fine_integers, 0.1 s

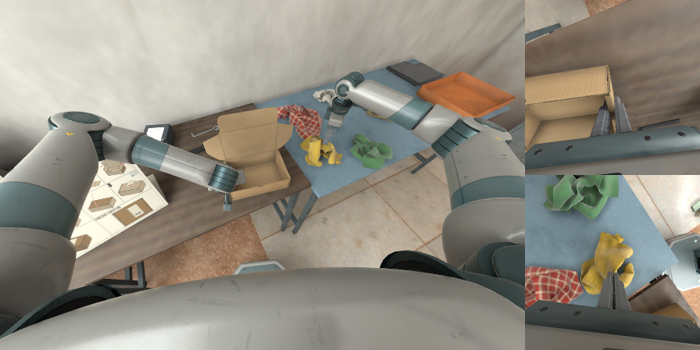R 659 -351 93, 0 0 -100, -89 46 0, 2. L 522 96 36, 49 8 -87, -17 99 0, 9. Base. Head -6 57. Camera 126 -8 678, 54 -5 -84, -10 -100 0
65890,-35081,9275,16334,-26813,23,191,52175,9638,3589,-2207,26096,602,948,0,0,0,-975,9910

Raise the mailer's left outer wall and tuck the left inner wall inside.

65191,-34080,4938,16351,-26842,42,0,52168,9648,3590,-2209,26088,624,903,2,6,4,-984,9907
